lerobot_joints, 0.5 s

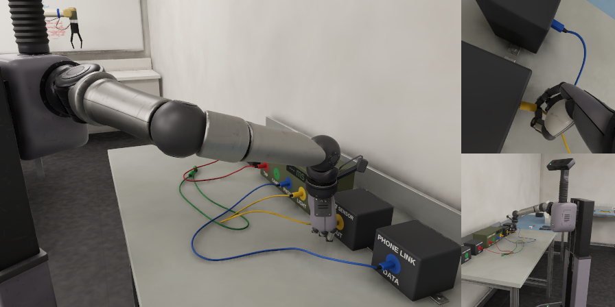R joints 112 99 52 77 93 67 -54, 361 -561 856, 61 32 -73, -60 -42 -68, 0, tips 10 34 88, 16 46 92, 6 38 53, -8 35 47. Torso joints 784. Base. Camera -335 -860 1292, 73 60 -33, 63 -78 -1
{"j1.pos": 112.0, "j2.pos": 98.6, "j3.pos": 51.8, "j4.pos": 76.7, "j5.pos": 93.3, "j6.pos": 66.7, "j7.pos": -53.8, "grip.pos": 0, "thumb_x.pos": 9.9, "thumb_y.pos": 33.8, "thumb_z.pos": 87.8, "index_x.pos": 16.3, "index_y.pos": 45.9, "index_z.pos": 92.1, "middle_x.pos": 5.6, "middle_y.pos": 38.0, "middle_z.pos": 52.7, "ring_x.pos": -8.4, "ring_y.pos": 35.3, "ring_z.pos": 47.3, "t1.pos": 783.6, "forward.pos": 0.0, "left.pos": 0.0, "turn_left.pos": 0.0}

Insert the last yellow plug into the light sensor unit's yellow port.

{"j1.pos": 112.2, "j2.pos": 98.8, "j3.pos": 52.0, "j4.pos": 77.2, "j5.pos": 93.0, "j6.pos": 66.4, "j7.pos": -53.7, "grip.pos": 1, "thumb_x.pos": 15.6, "thumb_y.pos": 41.0, "thumb_z.pos": 85.2, "index_x.pos": 17.5, "index_y.pos": 35.1, "index_z.pos": 85.7, "middle_x.pos": 5.6, "middle_y.pos": 37.5, "middle_z.pos": 53.3, "ring_x.pos": -8.4, "ring_y.pos": 35.2, "ring_z.pos": 47.7, "t1.pos": 783.6, "forward.pos": 0.1, "left.pos": -0.1, "turn_left.pos": 0.0}
